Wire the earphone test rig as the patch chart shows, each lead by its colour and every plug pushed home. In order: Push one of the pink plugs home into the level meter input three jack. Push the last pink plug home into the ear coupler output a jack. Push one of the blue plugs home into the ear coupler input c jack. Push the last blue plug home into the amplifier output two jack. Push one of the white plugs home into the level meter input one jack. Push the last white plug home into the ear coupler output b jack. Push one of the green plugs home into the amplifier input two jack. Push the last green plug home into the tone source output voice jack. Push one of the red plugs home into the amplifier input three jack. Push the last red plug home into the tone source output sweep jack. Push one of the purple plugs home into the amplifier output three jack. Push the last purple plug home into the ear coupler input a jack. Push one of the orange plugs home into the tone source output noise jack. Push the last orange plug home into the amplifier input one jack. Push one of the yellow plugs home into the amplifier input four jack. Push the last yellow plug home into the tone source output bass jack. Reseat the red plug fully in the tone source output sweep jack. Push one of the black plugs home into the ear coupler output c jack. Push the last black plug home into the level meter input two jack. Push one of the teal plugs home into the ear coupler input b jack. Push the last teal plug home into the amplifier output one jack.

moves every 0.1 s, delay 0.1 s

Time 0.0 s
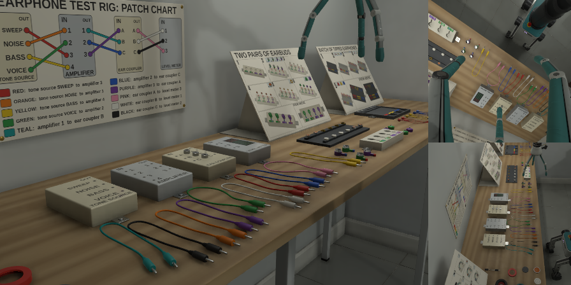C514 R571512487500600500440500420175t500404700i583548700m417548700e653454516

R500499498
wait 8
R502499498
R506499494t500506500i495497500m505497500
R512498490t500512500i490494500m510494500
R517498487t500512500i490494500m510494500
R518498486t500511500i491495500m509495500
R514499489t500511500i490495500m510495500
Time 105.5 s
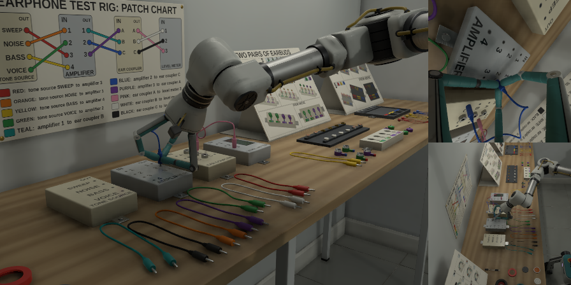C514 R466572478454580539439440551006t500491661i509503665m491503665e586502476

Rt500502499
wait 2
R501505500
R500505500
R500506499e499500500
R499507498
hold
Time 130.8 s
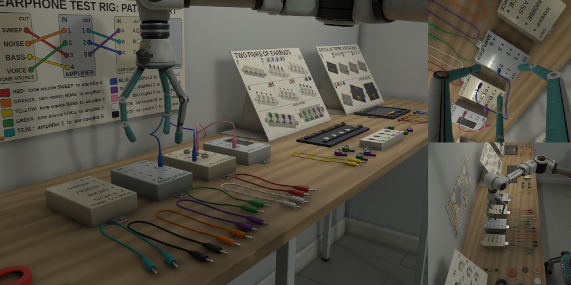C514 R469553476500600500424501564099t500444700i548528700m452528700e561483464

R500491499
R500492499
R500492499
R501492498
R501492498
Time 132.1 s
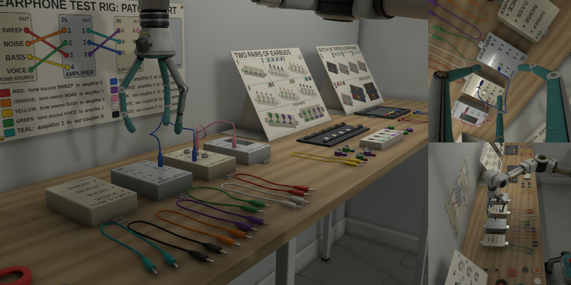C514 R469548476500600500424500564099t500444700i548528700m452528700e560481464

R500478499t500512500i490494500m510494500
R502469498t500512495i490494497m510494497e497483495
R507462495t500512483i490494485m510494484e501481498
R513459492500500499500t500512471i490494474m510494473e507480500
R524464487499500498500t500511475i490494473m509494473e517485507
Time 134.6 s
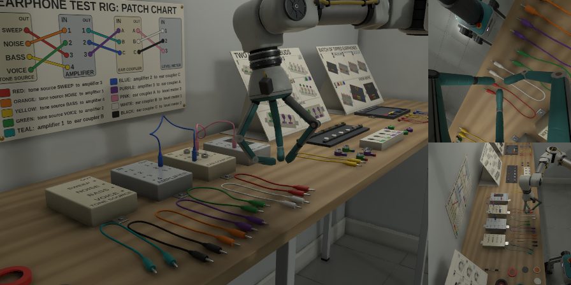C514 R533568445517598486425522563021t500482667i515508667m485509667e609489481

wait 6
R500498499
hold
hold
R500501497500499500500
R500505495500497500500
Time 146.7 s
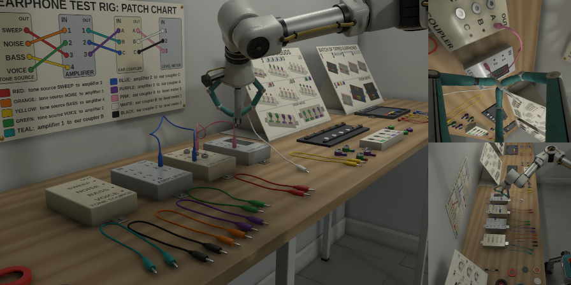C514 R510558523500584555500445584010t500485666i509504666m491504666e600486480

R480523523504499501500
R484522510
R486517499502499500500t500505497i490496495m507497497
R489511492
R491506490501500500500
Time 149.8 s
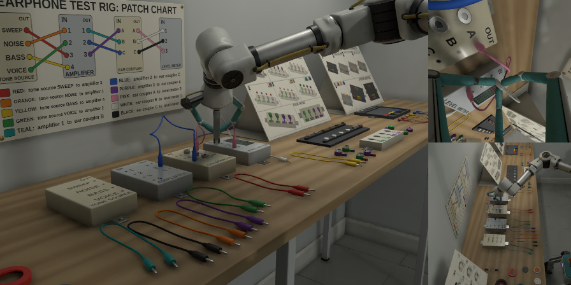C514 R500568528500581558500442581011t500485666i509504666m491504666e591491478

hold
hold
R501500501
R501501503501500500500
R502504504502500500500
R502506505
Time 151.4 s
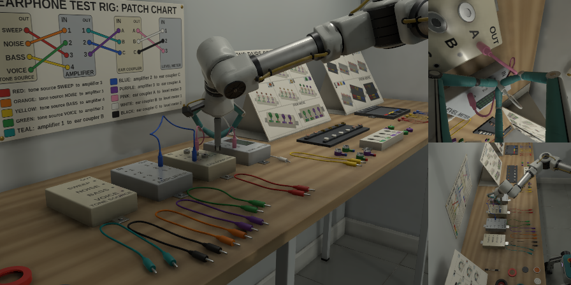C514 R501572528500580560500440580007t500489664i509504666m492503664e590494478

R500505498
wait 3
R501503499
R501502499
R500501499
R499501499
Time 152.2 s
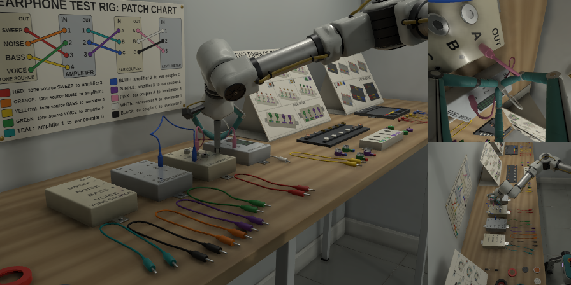C514 R500573527500580560500440580007t500490664i509504666m492503664e590494478

R498501499
R497501499
hold
hold
hold
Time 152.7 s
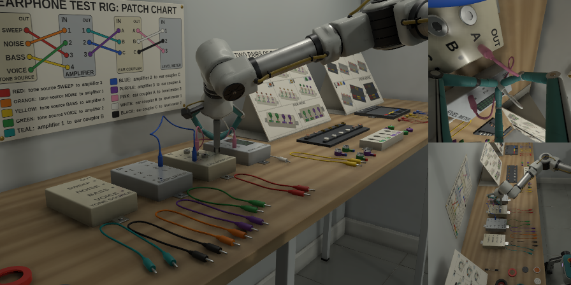C514 R500573527500580560500440580007t500489664i509504666m491503664e590494478

R499501498
R500501498
R502502499
R502503499
R502504499
R502505499
hold
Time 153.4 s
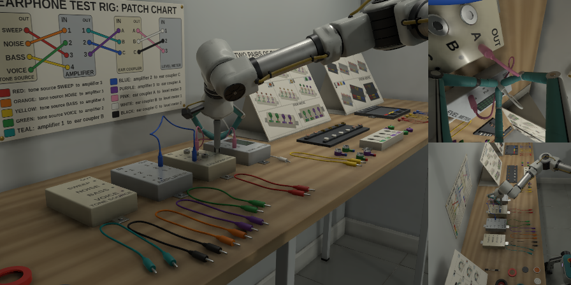C514 R500573527500580560500440580007t500489664i509504666m491503664e590494478

hold
R501504499t500505497i487493494m511496496
R501503499t500501500i494497498m505499499
R501502499t500496503i502502501m497504502e499498499
R501500499t500494504i505504502m495505503
R501498499497500500500t500493503i506503501m494505503
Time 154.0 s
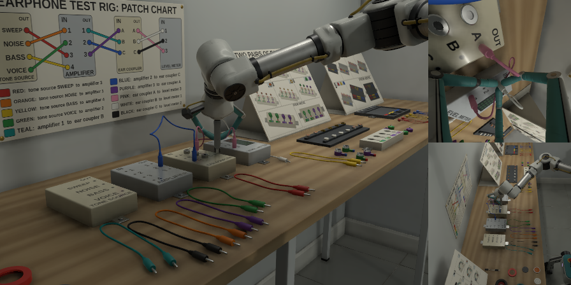C514 R500573527500580560500440580008t500489664i510505666m491504665e590494478

R501494498493500500500t500494503
R501492497487500500500t500494503i501501500m497502501
R500489496482500500500i499500500m498501501
R499488495481500500500t500499501m501500500
R499489495484500500500t500502499m501499500
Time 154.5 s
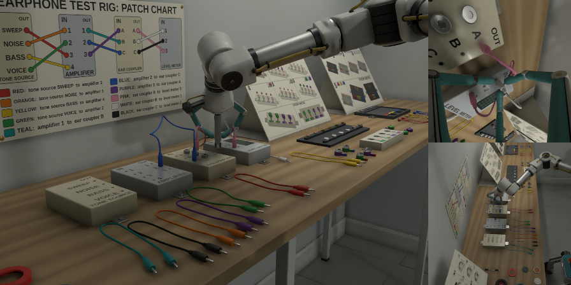C514 R501572526500586551500449586023t500481669i514509667m484509668e591492478

R499493496489500500500
R499495497t500502499m501499500
hold
hold
hold
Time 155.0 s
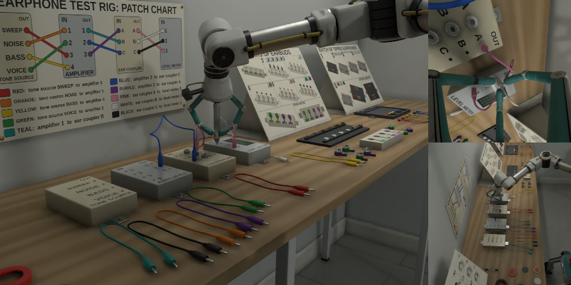C514 R500570525500593537500463593020t500484668i514508667m486508668e590490478

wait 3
R501499499
hold
hold
Rt500505500i496497500m505497500
hold
Rt500505500i496497500m505497500
Rt500501500i499500500m501499500
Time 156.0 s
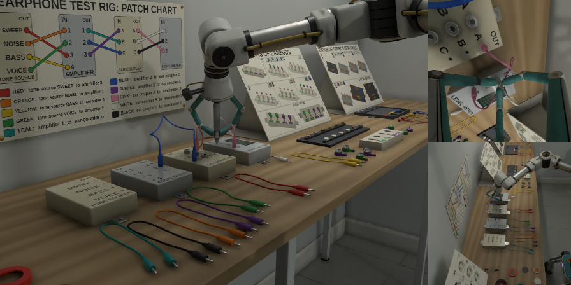C514 R500570525500593537500463593011t500488667i511506667m490506668e590490478

Rt500505497i494497497m506496496
Rt500510494i487493493m513493492
Rt500513491i483491489m517490488
Rt500511494i485492491m515492491
Rt500509495
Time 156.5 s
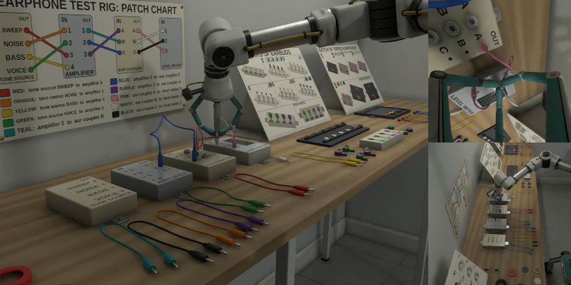C514 R500570525500593537500463593005t500493665i509505666m492504667e590490478

Ri486493492m514493492
Ri487493492
Rt500508496i487493493m513493493
Rt500507496
R500500498i488493493
R500502498t500507496i488494493m512494493
R500505498
R501508498i488494494
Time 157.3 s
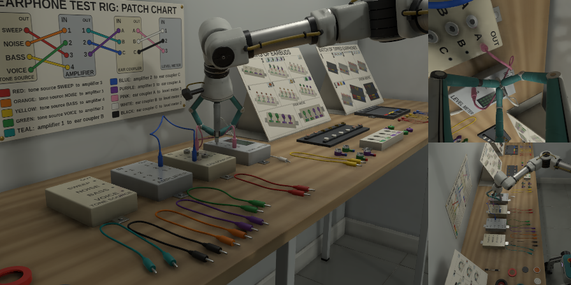C514 R500570525500593537500463593005t500493665i509505667m492504667e590490478

R501511498
R501513498500500500500
R501514498
Ri487493493m513492493
R501512499t500507497i486492493m514491493
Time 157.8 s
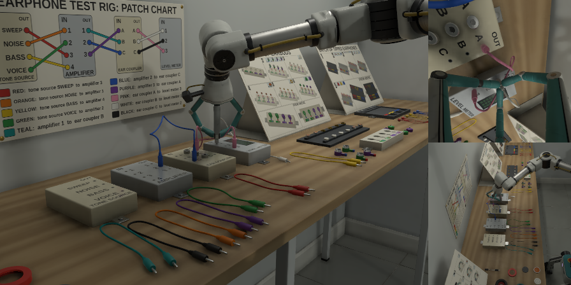C514 R500572524499593538500462593005t500495663i509506666m491506666e590492478

Ri486491492m515491492
Rt500507497
Ri485491492
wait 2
R501506498t500504502i488493497m512492497
R501504498t500485520i505502517m495502517
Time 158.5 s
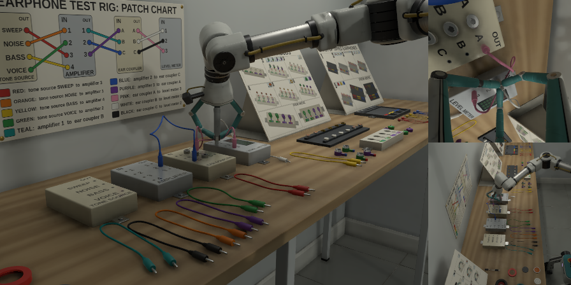C514 R500573525499593538500462593005t500495663i509506666m491506666e590492478

R501502498t500461532i529516530m477513527
R501500500t500456528i537521528m468519526
R501498499t500456520i537520516m465520516
R501503498t500455512i516509504m468519508e499498500
R501502497t500454508i503502500m475516504
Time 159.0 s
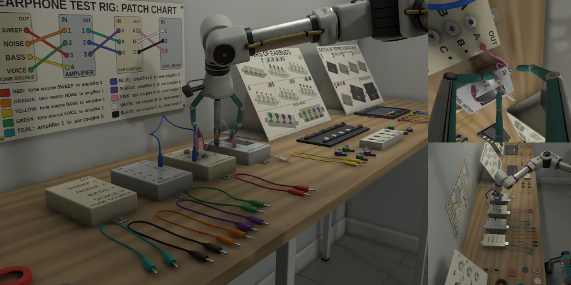C514 R500568525499593538501462593070t500480692i549528700m457522698e590491478

R501500497497500499500t500449506m482514501
R502500499491500499500t500450503m490512500
R502495504486500499500t500481500m495509499
R502484505480500500500t500511501m498508499
R502485505477499501500t500517501m501507498
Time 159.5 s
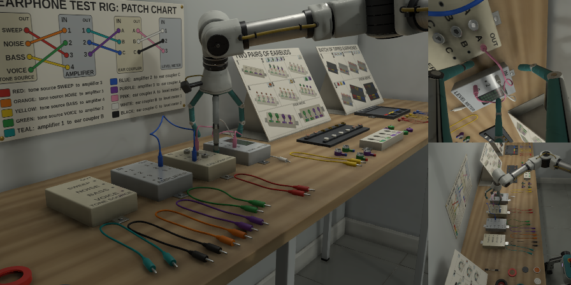C514 R500567524501596528501472596116t500429699i549528700m441531702e589489477

R501488505477499501500m502506498
R501490504479499501500t500505500m502505498
R501493501485499501500m501505499
Rm501504499
Rm501503500
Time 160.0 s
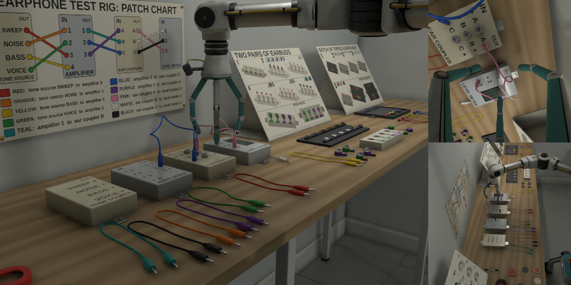C514 R500563524500600501500499600102t500444700i549528700m448531700e580488475

Rm501502500
hold
Rm500502500
R501498499m500501500
R501496499m500501500
R501494499m500501500
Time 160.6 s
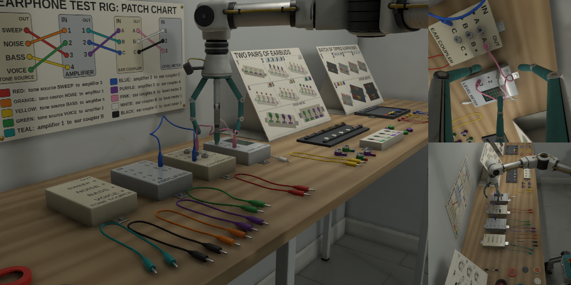C514 R500563524500600500500500600100t500444700i549528700m451530700e579488474

R500493498m500501500
R500492498m500501500
R500492498m500500499
R501491498m500500499
R501491498m499500500
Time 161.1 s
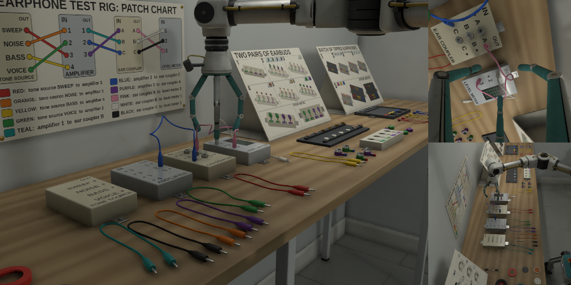C514 R500561524500600500500500600099t500444700i549528700m452529699e579487474

R501491498
R500491498m499500501
R500491498
R500490498
R501490498
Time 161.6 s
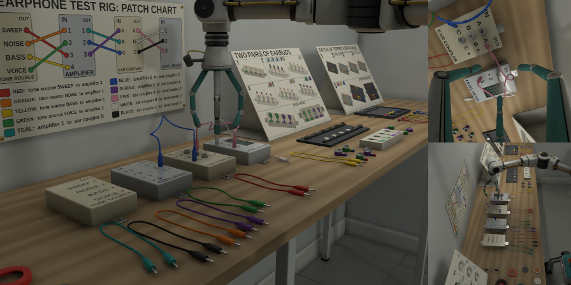C514 R500558524500600500500500600099t500444700i549528700m451528700e579486474

R501490498
R501491498
R501491498
R500491498m500500499
R500491498
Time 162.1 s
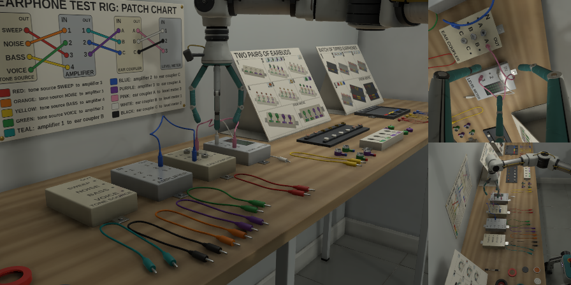C514 R500555524500600500500500600099t500444700i549528700m451528700e579485474

R500491498e495495497
R501491498m499501501
R501491498
R501490498
R501491498
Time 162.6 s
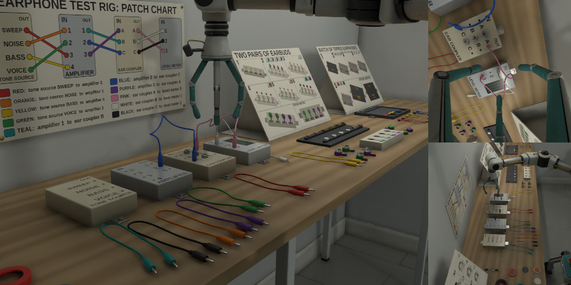C514 R500552524500600500500500600099t500444700i549528700m452527700e579483474

R500491498
R500491498
R501491498
R501492498
R501494498
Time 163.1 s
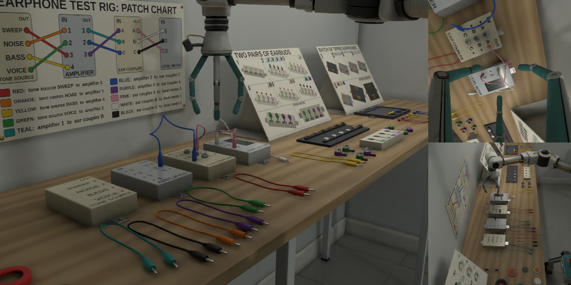C514 R500549524500600500500500600099t500444700i549528700m451528700e578481473

hold
hold
hold
R501493498t500505500i495497500m504498500
R501487498t500511500i490494500m509495500
R501477498t500512500i490494500m510494500
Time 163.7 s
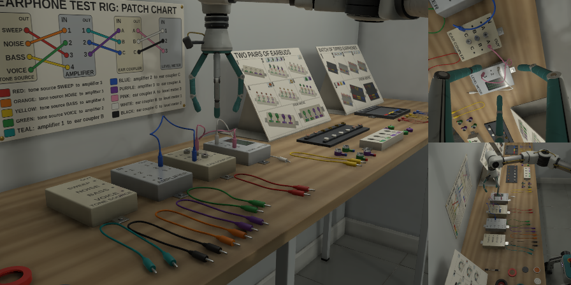C514 R500547524500600500500500600093t500447700i546527700m453527700e578481473

R501470498t500512489i490494490m510494493
R505467497500499500500t500512476i490494478m510494480
R509469497499497500500t500512471i490494471m511494471
R518481496498494499500t500511480i491495479m509495476
R527497496496491499500t500511492i491495490m508495488
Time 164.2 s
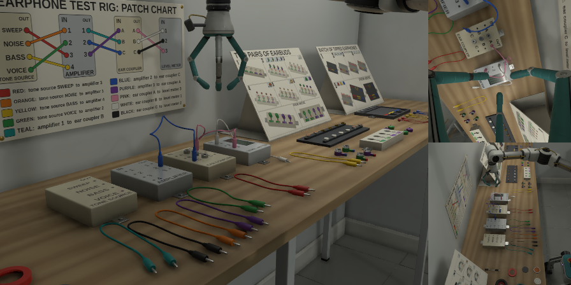C514 R502537524500600499498501600048t500470672i526515673m473515674e578477473

R536515495495489498500t500509499i492495498m508495497e530507512
R542528495494487498500t500505500i495497500m505497500
R545536494493485498500t500504500i496497500m505498500
R547540494493484498500t500503498i497499498m503499498
R548541493493484498500t500507496i492496496m508496496
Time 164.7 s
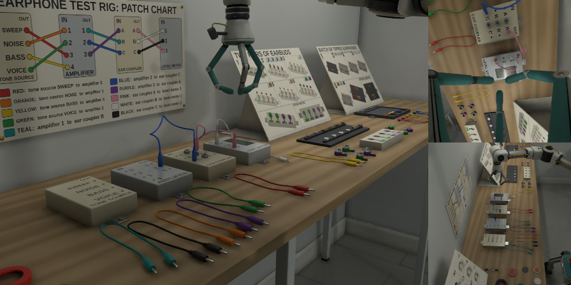C514 R516545522503600493482508598025t500481668i517509668m483510668e591479477

R548541493493484498500t500502499i498499499m502499499
R548541493493485498500t500503499i496497499m504497499
R546540494493485498500t500497503i503502503m497501503e530518504
R542537494493486498500t500497502i503502502e526515502
R537532495494488498500m497502502
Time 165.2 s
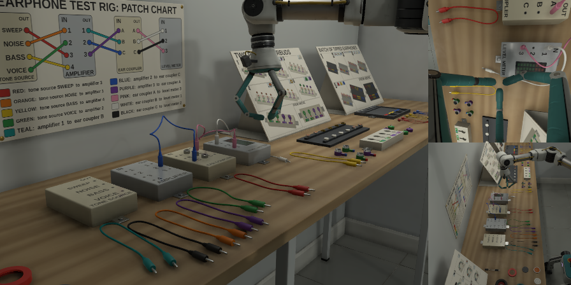C514 R535561520508599485462517591018t500484667i513508667m487508667e607487480

R528524495496491499500
R520516496497493499500
R512509497
hold
hold
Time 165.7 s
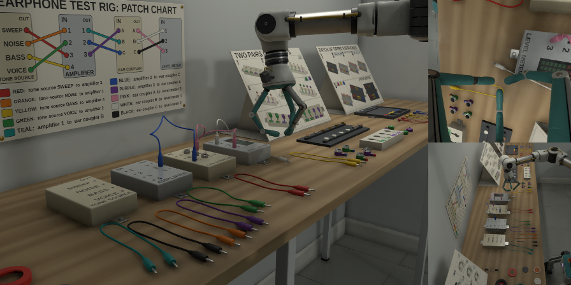C514 R545570519511598481453522585022t500482667i515509667m485509668e614491481

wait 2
R500499497501498501500t500499500i501501500m499501500
R500501496501495501500
R500504494503490503500
R499507492504486504500
R499509491505482505500
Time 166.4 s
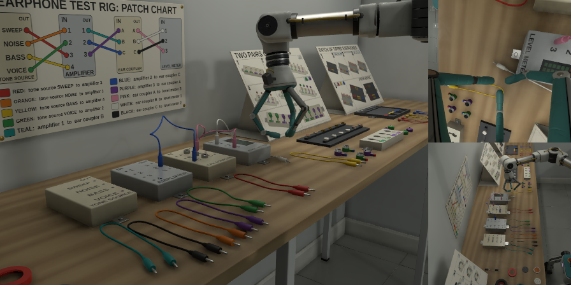C514 R545571518510598483447520582025t500481668i516510667m484510668e616491481

R500510489505480506500
R500511489506478506500
R500511488506478506500
R500511489506478506500
R499511489505478506500
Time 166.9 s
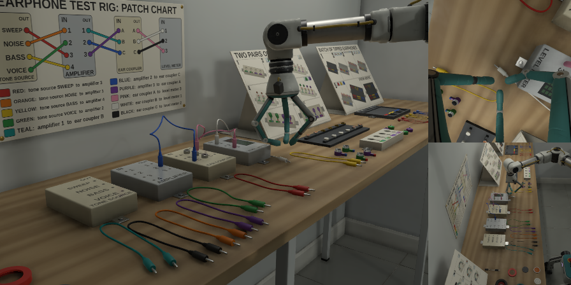C514 R544575516507599492427511567025t500481668i516510667m484510668e622493481

R500512490505480506500e516503498
R500512491504483505500
R500512494503488504500
R500512495502492502500
R500513497
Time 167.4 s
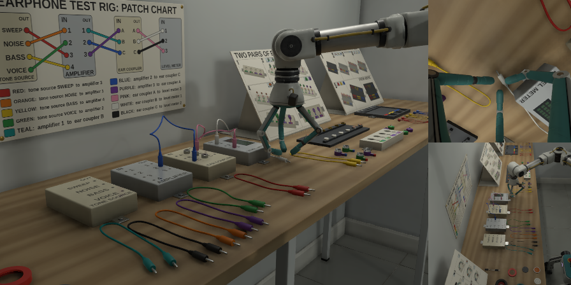C514 R544581513501600499411501546025t500481668i516510667m484510668e629495480

R501512498
R500509498
R500506499
hold
hold
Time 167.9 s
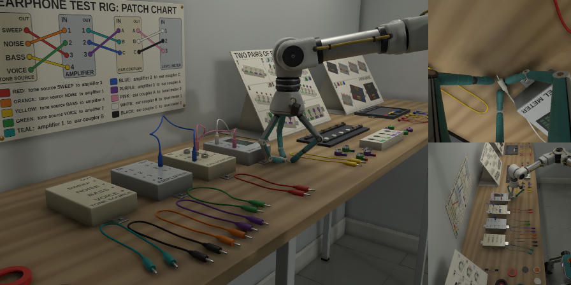C514 R544585512500600500410500544025t500481667i516510667m484510668e629496480

hold
Rt500504501i496497500m504497500
hold
Rt500504501i496497500m504497500
Rt500504501i496498500m504497500
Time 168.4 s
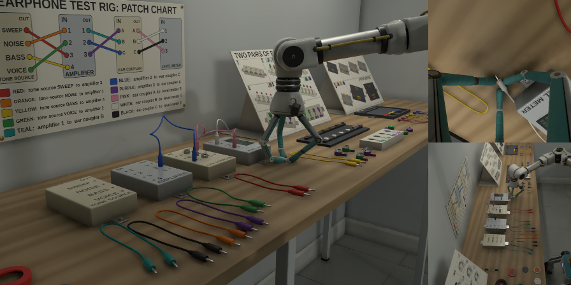C514 R544585512500600500410500544016t500486667i513507668m487507668e629496480

Rt500504501i499500500m505498500
Rt500499500i499499499m501500499
Rt500501498i496497497m503499497
Rt500502498i494496496m503499497
hold
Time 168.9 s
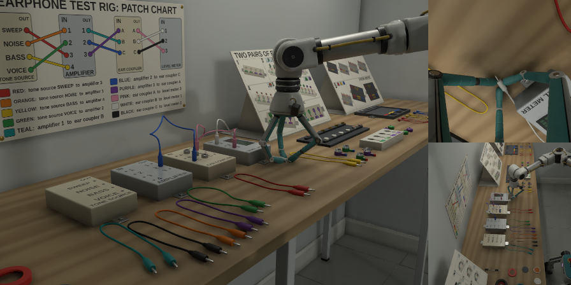C514 R544585513500600500410500544012t500487666i512507667m490505666e629496480

Ri495497498
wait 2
R502499497
R503499496
R507499493500499500500
R510499489500498500500
